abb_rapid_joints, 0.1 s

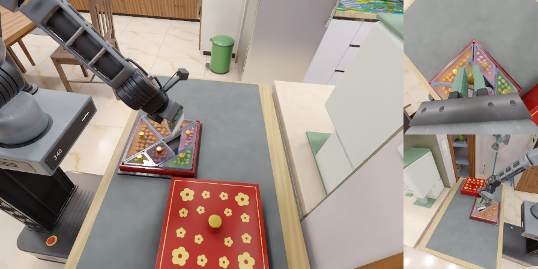R joints 1 22 116 -121 -37 -109, 518 93 144, 30 52 -80, 87 -49 1, 15. Torso joints 523. Camera 647 -380 599, -6 66 -75, 99 14 5
MoveAbsJ [0.6,22.2,116.3,-120.5,-37.4,-108.8], vmax, fine, tool0;
g_MoveTo 14.9;
Set_torso [522.7];

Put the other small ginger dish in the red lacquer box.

MoveAbsJ [3.6,25.6,112.4,-125.0,-44.4,-114.7], vmax, fine, tool0;
g_MoveTo 0.0;
